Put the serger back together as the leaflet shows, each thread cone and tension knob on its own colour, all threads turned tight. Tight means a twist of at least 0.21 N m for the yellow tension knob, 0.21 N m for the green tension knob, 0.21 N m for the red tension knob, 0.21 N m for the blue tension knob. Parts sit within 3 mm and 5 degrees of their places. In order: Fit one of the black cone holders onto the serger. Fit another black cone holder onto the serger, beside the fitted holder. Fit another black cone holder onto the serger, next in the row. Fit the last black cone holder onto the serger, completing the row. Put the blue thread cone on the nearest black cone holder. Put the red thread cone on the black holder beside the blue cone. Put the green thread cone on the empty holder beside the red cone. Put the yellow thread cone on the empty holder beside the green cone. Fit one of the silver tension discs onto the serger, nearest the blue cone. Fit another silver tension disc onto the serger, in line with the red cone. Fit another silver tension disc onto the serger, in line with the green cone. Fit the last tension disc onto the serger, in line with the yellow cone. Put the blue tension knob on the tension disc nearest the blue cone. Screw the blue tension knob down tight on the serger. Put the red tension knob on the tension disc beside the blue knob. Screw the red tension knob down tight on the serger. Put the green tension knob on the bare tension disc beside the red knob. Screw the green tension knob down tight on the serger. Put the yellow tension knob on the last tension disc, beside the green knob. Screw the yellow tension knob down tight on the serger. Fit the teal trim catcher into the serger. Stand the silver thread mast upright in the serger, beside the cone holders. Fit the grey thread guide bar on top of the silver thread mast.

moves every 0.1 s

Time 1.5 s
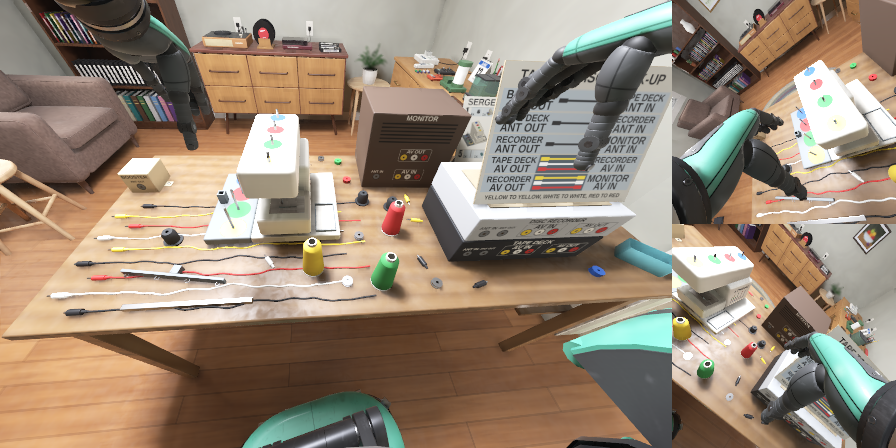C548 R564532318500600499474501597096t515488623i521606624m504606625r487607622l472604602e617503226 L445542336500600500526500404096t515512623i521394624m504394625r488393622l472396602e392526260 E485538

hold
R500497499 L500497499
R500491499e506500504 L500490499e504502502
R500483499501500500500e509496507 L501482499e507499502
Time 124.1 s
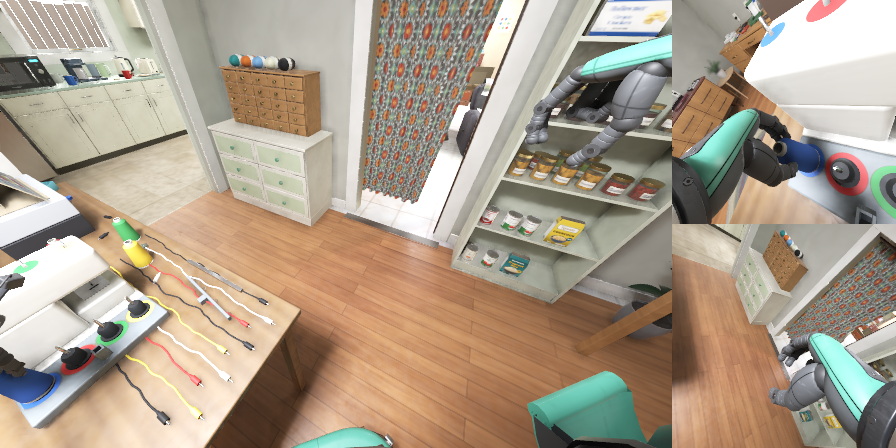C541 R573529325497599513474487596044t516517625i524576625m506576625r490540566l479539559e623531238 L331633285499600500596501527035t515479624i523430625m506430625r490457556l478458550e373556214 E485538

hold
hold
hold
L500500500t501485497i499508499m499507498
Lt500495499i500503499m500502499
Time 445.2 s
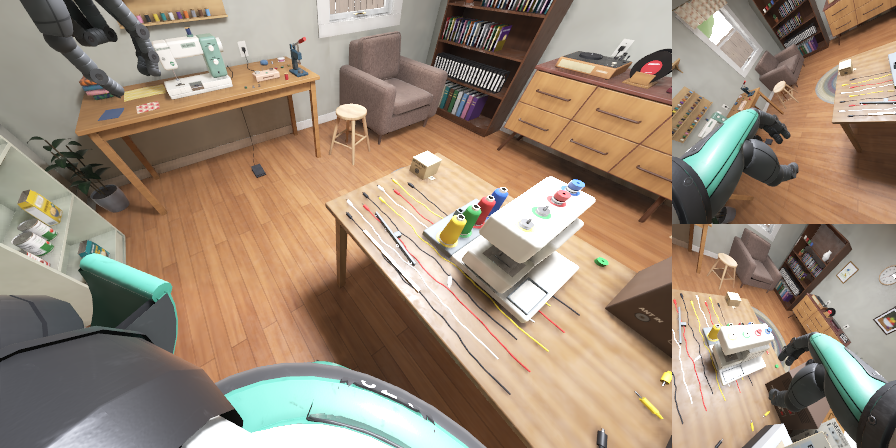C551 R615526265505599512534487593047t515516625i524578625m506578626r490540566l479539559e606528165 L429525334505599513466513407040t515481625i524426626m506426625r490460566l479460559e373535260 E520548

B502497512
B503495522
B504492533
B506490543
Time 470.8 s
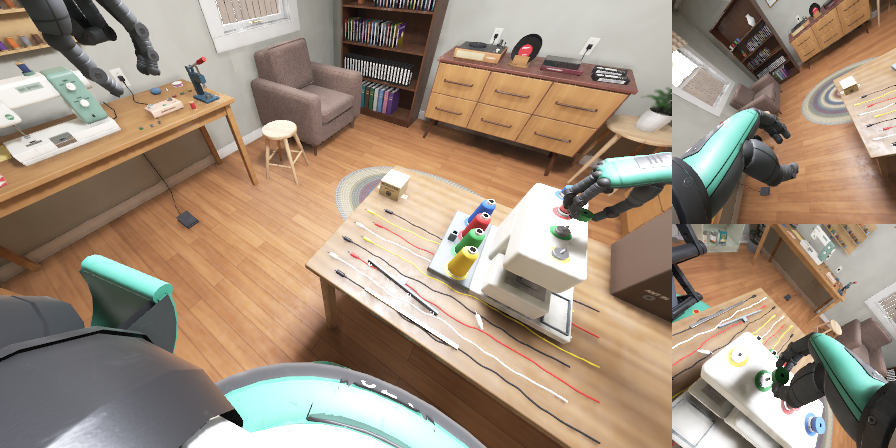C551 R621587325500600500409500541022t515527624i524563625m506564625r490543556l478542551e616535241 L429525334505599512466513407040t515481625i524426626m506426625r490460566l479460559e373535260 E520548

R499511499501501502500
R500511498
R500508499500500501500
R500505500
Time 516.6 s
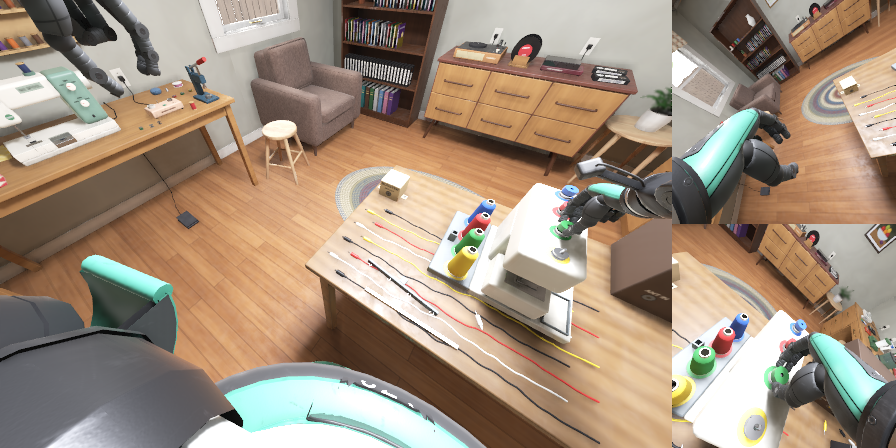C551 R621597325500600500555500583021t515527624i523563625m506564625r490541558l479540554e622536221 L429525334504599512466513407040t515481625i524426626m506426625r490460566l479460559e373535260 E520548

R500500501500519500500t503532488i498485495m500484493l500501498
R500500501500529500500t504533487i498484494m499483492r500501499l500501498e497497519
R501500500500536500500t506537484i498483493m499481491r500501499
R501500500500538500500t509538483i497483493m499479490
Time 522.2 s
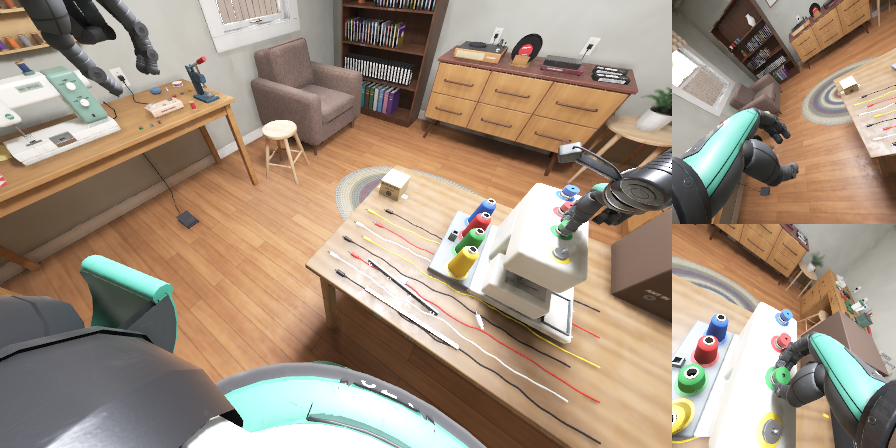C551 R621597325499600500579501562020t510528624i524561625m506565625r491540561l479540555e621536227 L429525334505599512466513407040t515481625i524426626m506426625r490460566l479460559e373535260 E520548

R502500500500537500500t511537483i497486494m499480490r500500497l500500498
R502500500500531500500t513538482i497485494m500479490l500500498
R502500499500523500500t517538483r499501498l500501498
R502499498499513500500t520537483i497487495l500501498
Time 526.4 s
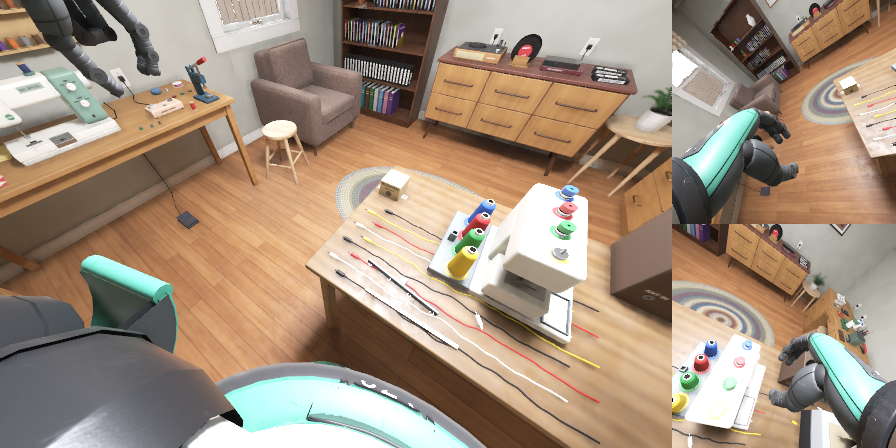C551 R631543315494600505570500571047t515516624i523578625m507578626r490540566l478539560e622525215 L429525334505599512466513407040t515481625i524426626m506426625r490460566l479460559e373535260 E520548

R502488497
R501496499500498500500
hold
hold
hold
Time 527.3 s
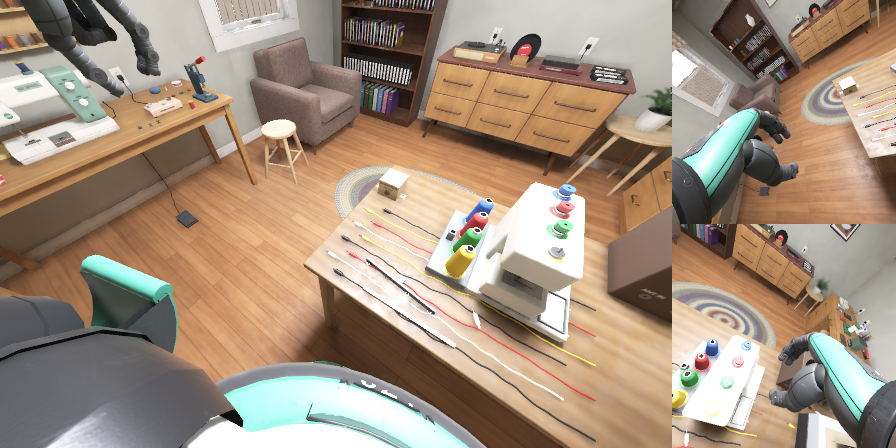C551 R631540314494600505567500575047t515516624i523578625m507578626r490540566l478539560e622525214 L429525334505599512466513407040t515481625i524426626m506426625r490460566l479460559e373535260 E520548

B497484499
B496480500
B496477500
B495474500
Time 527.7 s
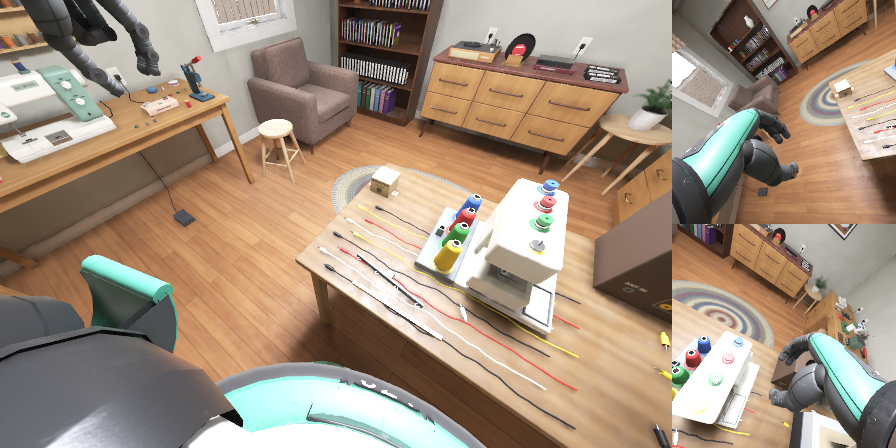C551 R631540314494600505567500575047t515516624i523578625m507578626r490540566l478539560e622525214 L429525334505599512466513407040t515481625i524426626m506426625r490460566l479460559e373535260 E520548

B494471500
B493467500
R501500499 B493464499
B493462499
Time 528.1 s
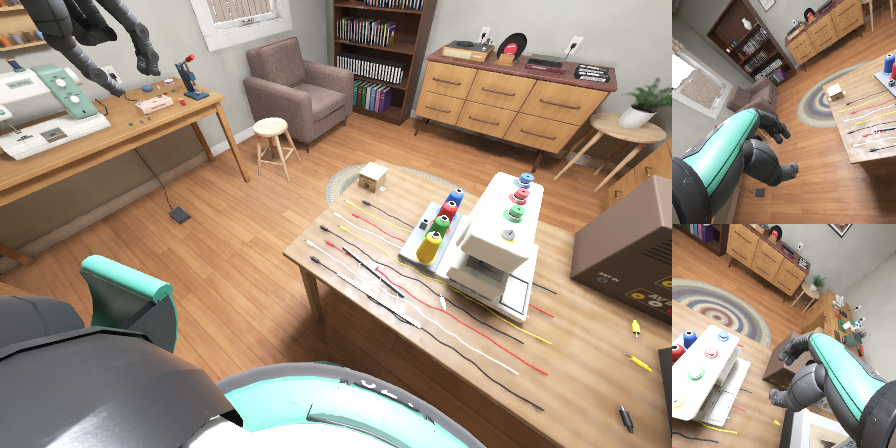C551 R631540314494600505567500574047t515516624i523578625m507578626r490540566l478539560e621525216 L429525334505599512466513407040t515481625i524426626m506426625r490460566l479460559e371535261 E520548

B492459500
B491456500
B491454499
B491452499
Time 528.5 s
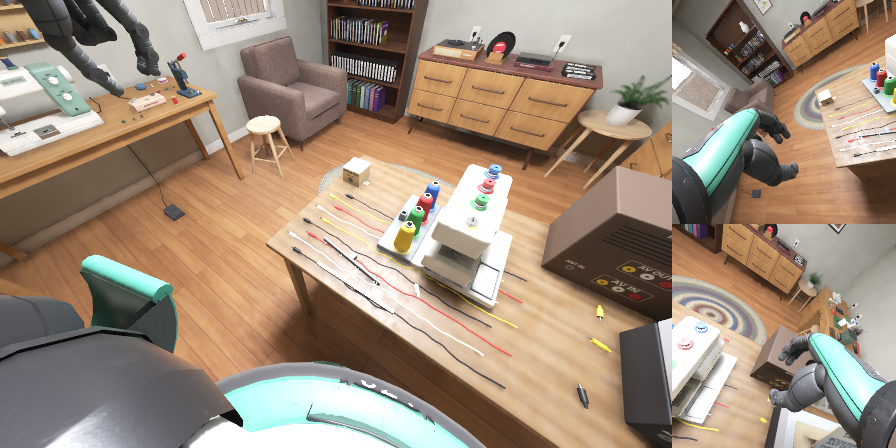C551 R631540314494600505567500575047t515516624i523578625m507578626r490540566l478539560e622525214 L429525334505599512466513407040t515481625i524426626m506426625r490460566l479460559e373535260 E520548

B490450500
B489449500
B489447499
B490446499
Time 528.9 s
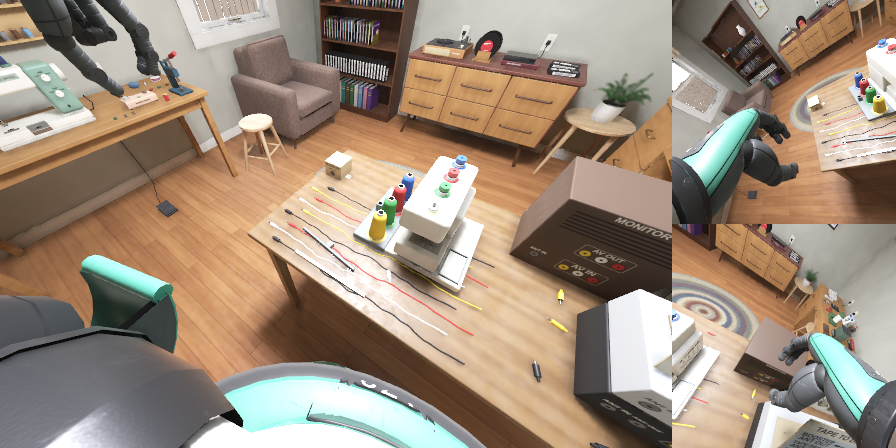C551 R631540314494600505567500575047t515516624i523578625m507578626r490540566l478539560e620525216 L429525334505599512466513407040t515481625i524426626m506426625r490460566l479460559e371535261 E520548

B490445499
B489444499
B488443500
B489444500
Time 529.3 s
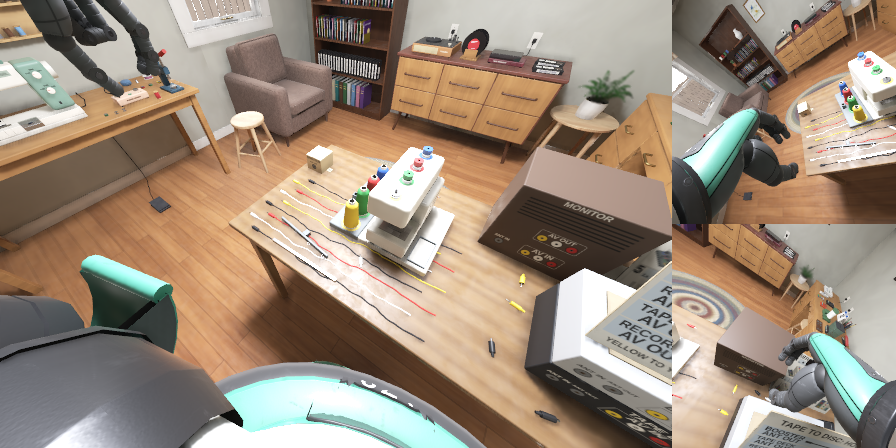C551 R631540314493600505567500575047t515516624i523578625m507578626r490540566l478539560e619525216 L429525334504599512466513407040t515481625i524426626m506426625r490460566l479460559e370535262 E520548

B489444499
B489444499
B489444500
B489445500
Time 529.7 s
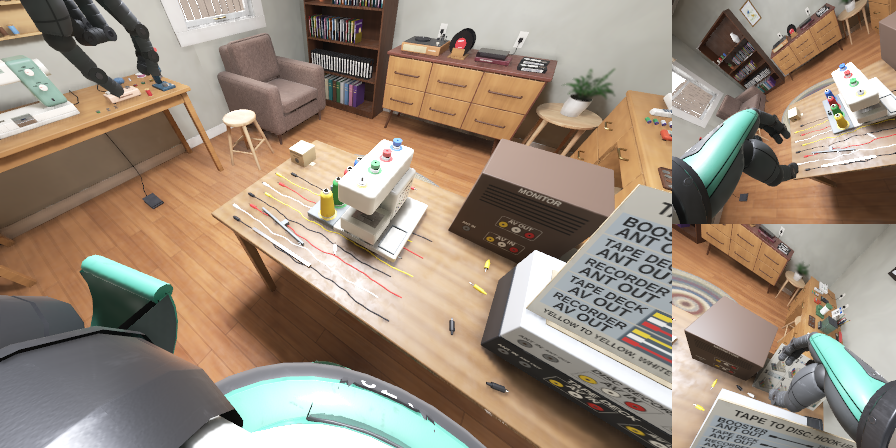C551 R631540314493600505567500575047t515516624i523578625m507578626r490540566l478539560e620525216 L429525334505599512466513407040t515481625i524426626m506426625r490460566l479460559e370535262 E520548

B489446499
B489447499
B490448499
B490450500
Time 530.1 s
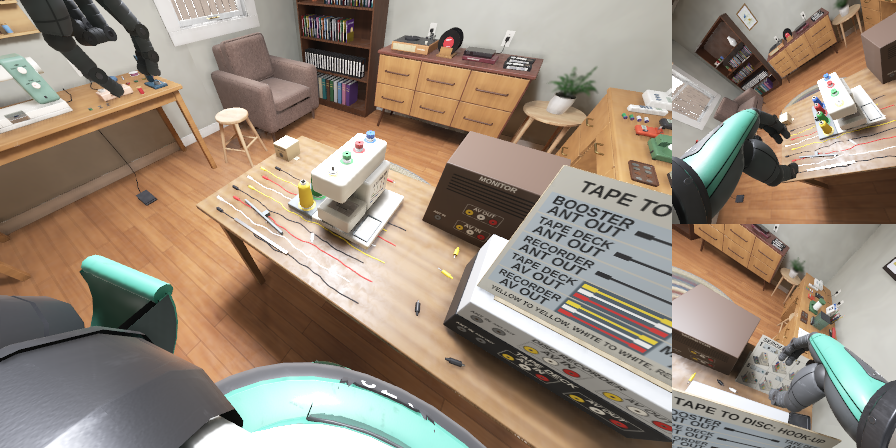C551 R631540314493600505567500575047t515516624i523578625m507578626r490540566l478539560e620525216 L429525334504599512466513407040t515481625i524426626m506426625r490460566l479460559e370535262 E520548

B491452500
B491454499
B491456499
B491459500
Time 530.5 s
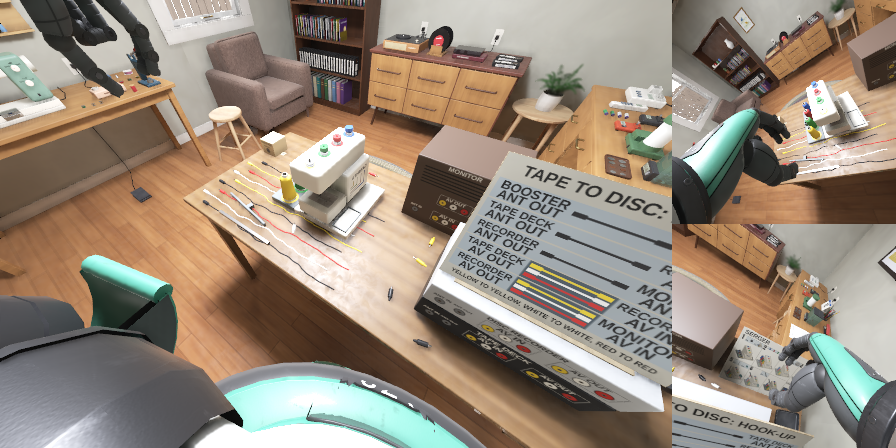C551 R631540314493600505567500575047t515516624i523578625m507578626r490540566l478539560e620525216 L429525334504599512466513407040t515481625i524426626m506426625r490460566l479460559e371535261 E520548

B492461500
B493464499
B494467499
B494470500
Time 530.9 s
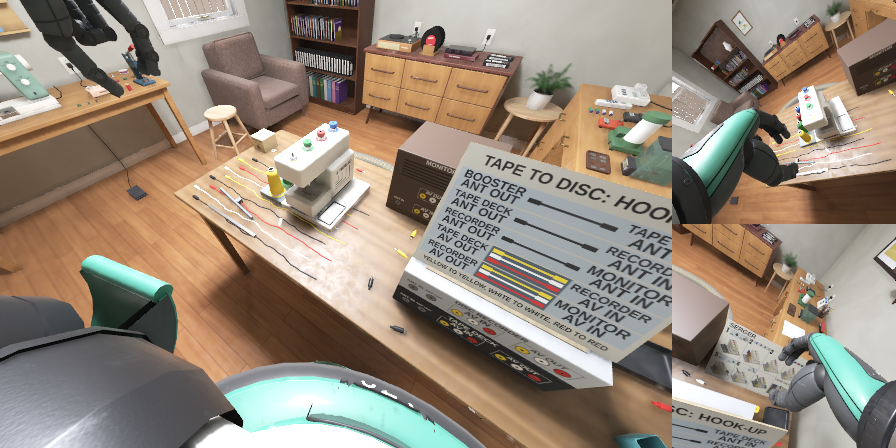C551 R631540314493600505567500575047t515516624i523578625m507578626r490540566l478539560e620525215 L429525334504599512466513407040t515481625i524426626m506426625r490460566l479460559e371535261 E520548

B495473500
B496477500
B496480500
B496484500
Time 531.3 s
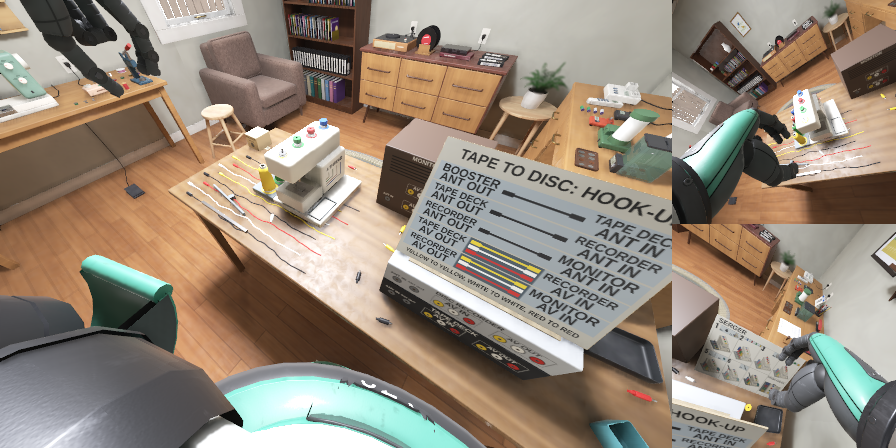C551 R631540314493600505567500575047t515516624i523578625m507578626r490540566l478539560e622525215 L429525334504599512466513407040t515481625i524426626m506426625r490460566l479460559e373535260 E520548

B497487500
B499491500
B499495500
hold
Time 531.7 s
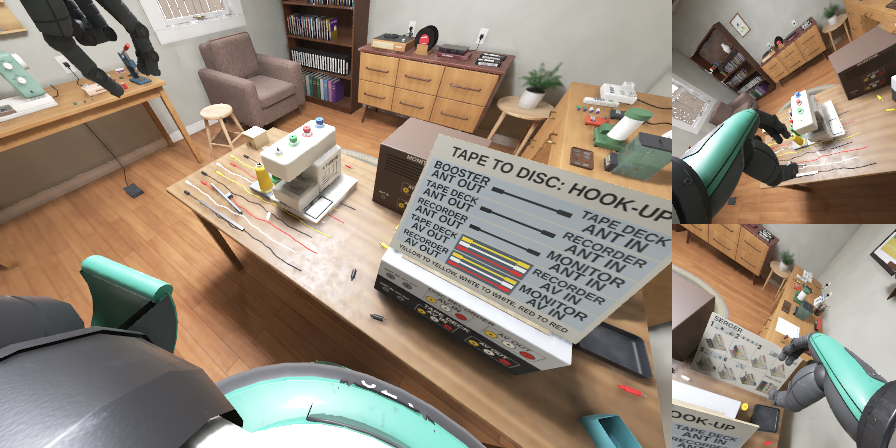C551 R631540314493600505567500575047t515516624i523578625m507578626r490540566l478539560e622525215 L429525334504599513466513407040t515481625i524426626m506426625r490460566l479460559e372535260 E520548

hold
hold
hold
hold
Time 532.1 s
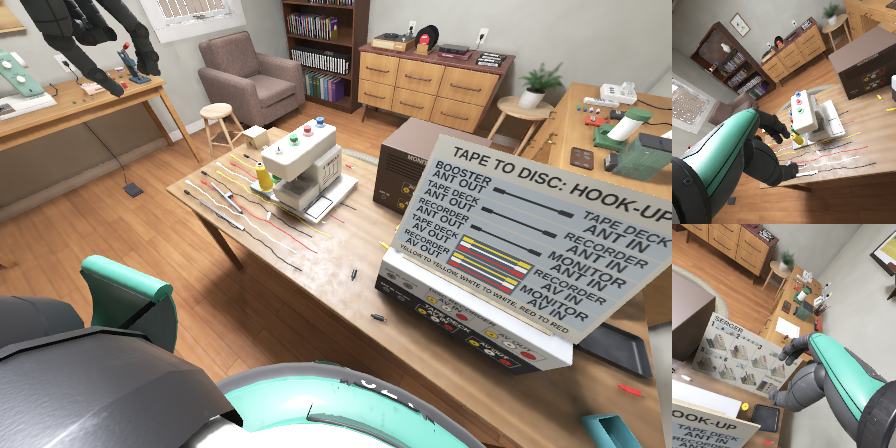C551 R631540314494600505567500575047t515516624i523578625m507578626r490540566l478539560e622525214 L429525334505599512466513407040t515481625i524426626m506426625r490460566l479460559e373535260 E520548

R503500498500497500500
R505500495501493501500
R508500492501489501500
R511499489501485502500
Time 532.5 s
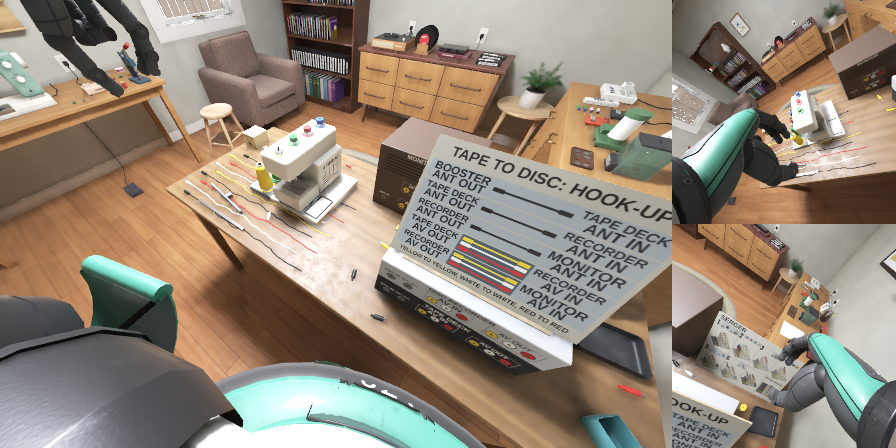C551 R633540312492600505560500580047t515516624i523578625m507578626r490540566l478539560e622525212 L429525334505599512466513407040t515481625i524426626m506426625r490460566l479460559e373535260 E520548

R513500488501482502500
R514501487502481503500
R514503487501481503500
R513506488501482502500
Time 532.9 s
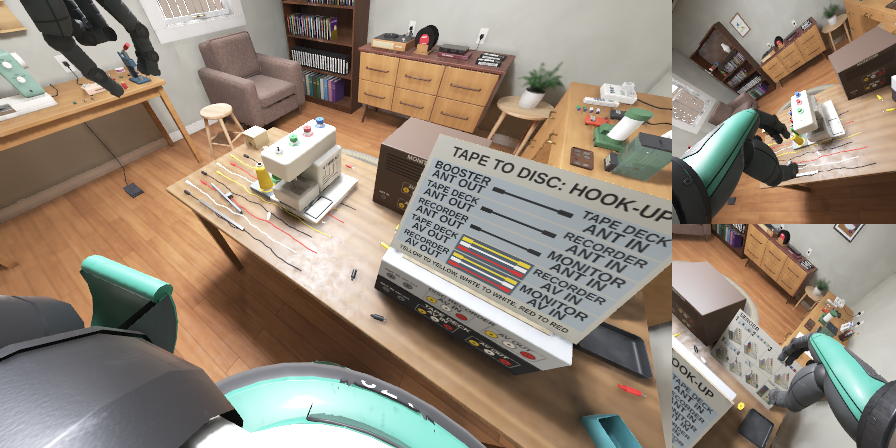C551 R639541307487599504533501594047t515516624i523578625m507578626r490540566l478539560e622527207 L429525334505599512466513407040t515481625i524426626m506426625r490460566l479460559e373535260 E520548

R510517491501485502500
R508529493501489502500
R506544495500492501500
R504553497500495500500
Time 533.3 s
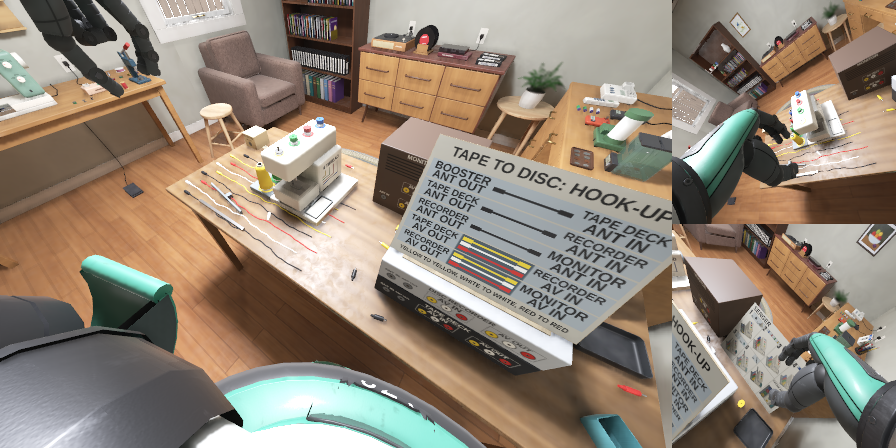C551 R642555304484599502518501598047t515516624i523578625m507578626r490540566l478539560e622530203 L429525334505599512466513407040t515481625i524426626m506426625r490460566l479460559e373535260 E520548

R503557498500496500500
R502557498501497501500
R503557498501497501500
R502557498500497500500
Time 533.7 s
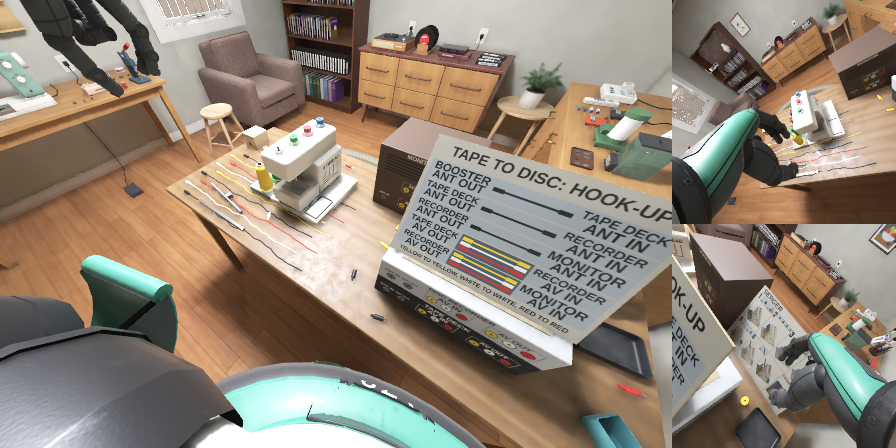C551 R643576303483599502513500599047t515516624i523578625m507578626r490540566l478539560e622533199 L429525334505599512466513407040t515481625i524426626m506426625r490460566l479460559e373535260 E520548

R503555498500497500500
R502551498500497500500
R502540499500497500500
R501527499
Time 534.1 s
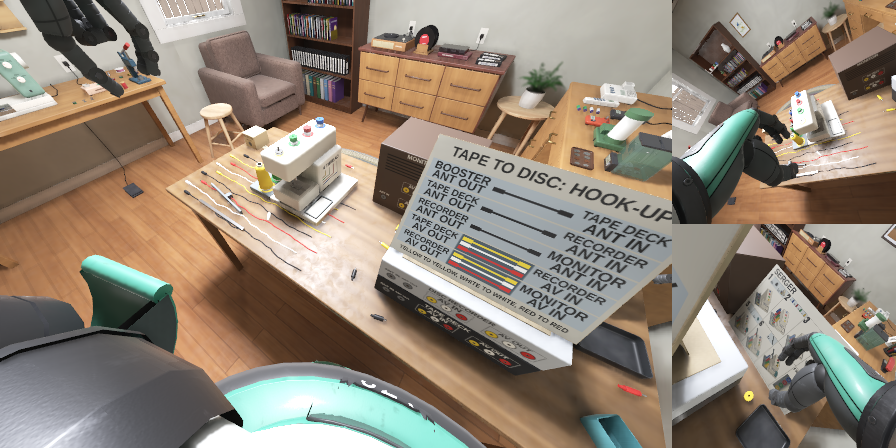C551 R644597302483599501509501600047t515516624i523578625m507578626r490540566l478539560e622536201 L429525334505599512466513407040t515481625i524426626m506426625r490460566l479460559e373535260 E520548

R500513499
hold
R500500500
hold
R500501500
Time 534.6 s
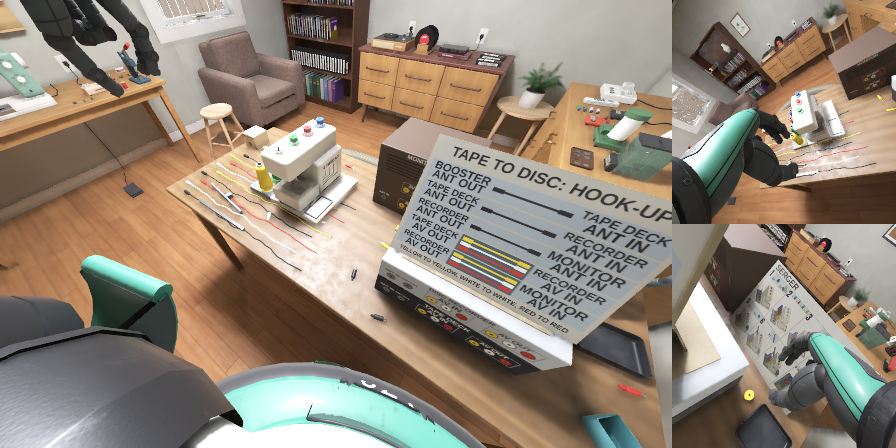C551 R644601302483599501509500600047t515516624i523578625m507578626r490540566l478539560e622537201 L429525334505599512466513407040t515481625i524426626m506426625r490460566l479460559e373535260 E520548

R498505499
R497512499
R496521499
R496529498e501503505
